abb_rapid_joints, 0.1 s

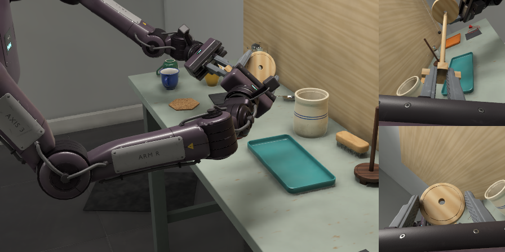R joints 29 6 -10 70 -50 14 58, 667 15 249, 51 84 19, 68 -25 -69, 74. L joints 71 57 -110 72 31 44 52, 633 214 176, 47 -88 -9, -76 -35 -55, 15. Torso joints 706. Camera 345 -1174 695, 12 90 -43, 99 -15 -4
T_ROB_R: MoveAbsJ [29.0,6.3,-9.8,70.4,-49.7,14.0,57.7], vmax, fine, tool0;
T_ROB_R: g_MoveTo 73.7;
T_ROB_L: MoveAbsJ [70.9,56.6,-110.2,71.9,30.9,44.4,52.1], vmax, fine, tool0;
T_ROB_L: g_MoveTo 14.6;
Set_torso [705.6];

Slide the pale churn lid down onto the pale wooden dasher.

T_ROB_R: MoveAbsJ [27.7,7.9,-7.4,71.0,-49.9,16.6,57.6], vmax, fine, tool0;
T_ROB_R: g_MoveTo 63.9;
T_ROB_L: MoveAbsJ [71.4,54.7,-110.1,74.1,30.0,40.1,49.1], vmax, fine, tool0;
T_ROB_L: g_MoveTo 0.0;
